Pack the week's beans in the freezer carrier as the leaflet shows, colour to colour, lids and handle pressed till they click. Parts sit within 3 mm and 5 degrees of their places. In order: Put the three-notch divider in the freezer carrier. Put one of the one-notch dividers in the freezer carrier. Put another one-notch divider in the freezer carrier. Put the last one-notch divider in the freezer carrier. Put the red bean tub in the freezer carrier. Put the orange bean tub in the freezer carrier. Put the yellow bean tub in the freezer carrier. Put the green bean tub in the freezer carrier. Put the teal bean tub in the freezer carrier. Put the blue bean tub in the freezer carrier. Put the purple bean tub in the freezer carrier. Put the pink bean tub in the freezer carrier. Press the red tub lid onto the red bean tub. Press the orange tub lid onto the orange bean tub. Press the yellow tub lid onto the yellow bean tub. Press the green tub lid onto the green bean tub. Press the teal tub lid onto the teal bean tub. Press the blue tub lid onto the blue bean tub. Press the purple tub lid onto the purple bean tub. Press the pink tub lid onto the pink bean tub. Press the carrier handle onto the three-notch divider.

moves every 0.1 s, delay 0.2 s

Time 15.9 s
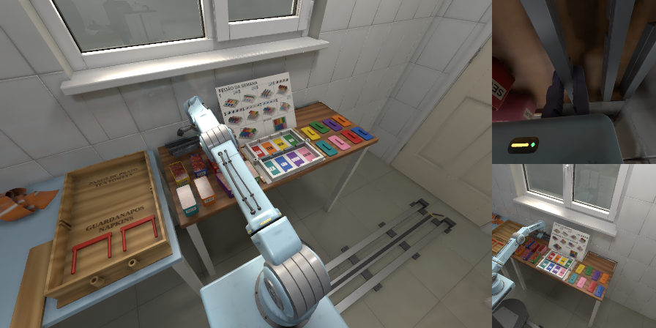C546 R446655440500600500443500582013e480595366

R512482481
R517478474500497500500
R522476470500495501500e515443479
R528476471500492501500e523447479
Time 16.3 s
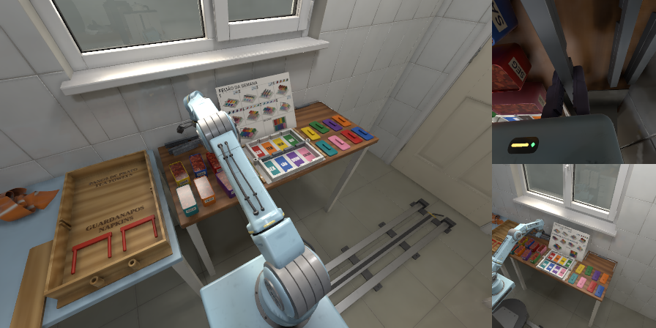C546 R450648433499600500442499581013e481581362

R533477475500488502500e526455481
R532482482500484502500e527466486
R531488488500483503500e527476493
R529494495499483503500
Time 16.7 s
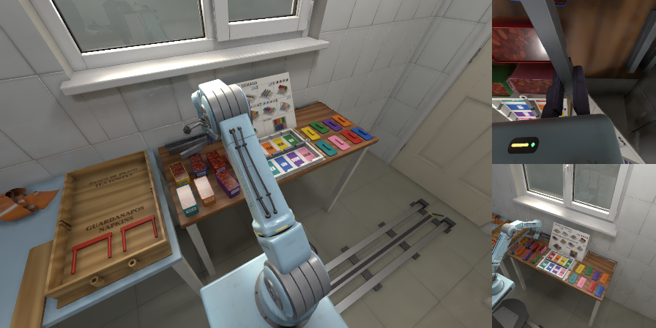C546 R463638422497600501430497572013e489558352

R527497500500482503500
R525499503500482503500
R525500504500483503500
R526501505500483503500
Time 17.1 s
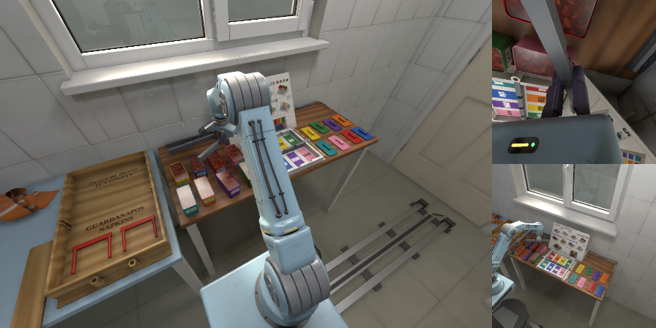C546 R475635420492600499414494550013e501550350

R526502505501483504500
R527503505501483504500
R528503505500483503500
R529504505500482503500
